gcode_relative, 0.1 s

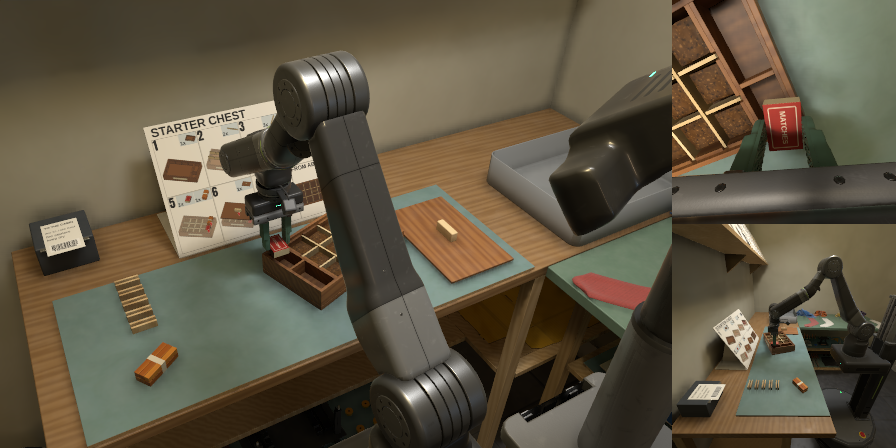R 617 -23 940, 0 0 -100, -1 100 0, 35. Base. Camera -312 363 1741, 69 -40 -60, -48 -88 2

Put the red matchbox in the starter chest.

G91 G1 X-2.8 Y-4.0 Z-1.2 A0.0 B0.0 C3.8 S25.1
